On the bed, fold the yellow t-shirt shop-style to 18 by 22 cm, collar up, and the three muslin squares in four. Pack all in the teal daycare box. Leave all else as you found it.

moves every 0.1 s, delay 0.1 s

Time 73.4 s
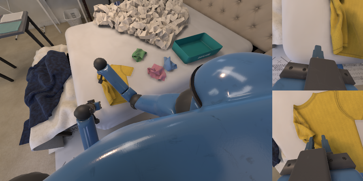C561 R440654371487592537599512505028e502637303 L428662308487587548597500525000e447653212

R518499503504490494500
R516500503503491495500
R512501502502493496500
R508501501501495497500
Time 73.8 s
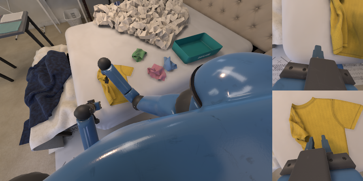C561 R448653372489591540598503520028e506640302 L428662308487587548597500525000e447653213

hold
R501501500
hold
hold
R498501500501498500500 L503501502500501500510
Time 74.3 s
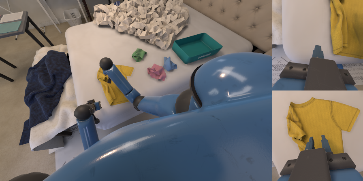C561 R450653372490591540597500525028e507640301 L428662308487587548597500525000e447653212

R496501500501496500505 L506500504500501500509
R493501500501494500500 L511498506500501500500
R490501500501491500509 L515497508499502500514
R488501500501489501500 L518498510499502500500
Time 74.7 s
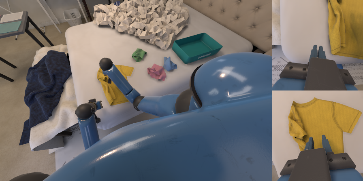C561 R448653372488590541595500530033e507640301 L430661310488587548597500524008e446653214

R487501500501488501503 L519498512499503500516
R487500501500487500500 L519499511499503499500
R487500501500487500504 L519500511499503499518
R488501501501487501500 L519501511498502499500
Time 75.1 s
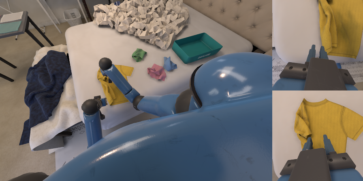C561 R442653372480590539588500547040e506640302 L438660315490587547598500520024e445654220

R489503501500487501500 L519501511498502499500
R489504502500487500500 L519503510498503500500
R489505502500488500505 L518506510498503500504
R489508502500488500500 L518507510498503499500
